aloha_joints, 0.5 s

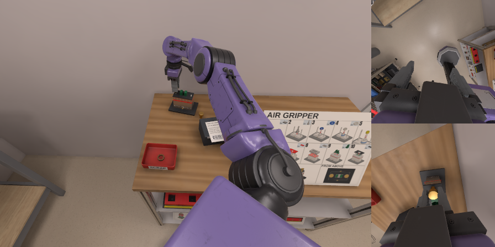R joints 111 36 6 39 5 -83 -30, 586 -567 134, 0 0 -100, 47 -88 0, 25. L joints 170 -8 -42 82 53 -118 1, 403 426 509, 0 0 -100, 0 -100 0, 94. Torso joints 807. Base. Head -50 49. Camera 99 -60 670, 42 -50 -76, -77 -64 0
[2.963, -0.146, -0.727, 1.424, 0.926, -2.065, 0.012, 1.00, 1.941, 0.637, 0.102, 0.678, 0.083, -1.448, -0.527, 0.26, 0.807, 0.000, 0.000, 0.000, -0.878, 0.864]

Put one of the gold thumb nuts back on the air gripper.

[2.962, -0.146, -0.727, 1.423, 0.927, -2.065, 0.013, 1.00, 1.943, 0.553, -0.117, 0.683, 0.321, -1.424, 0.792, 0.17, 0.807, 0.000, 0.000, 0.000, -0.875, 0.864]
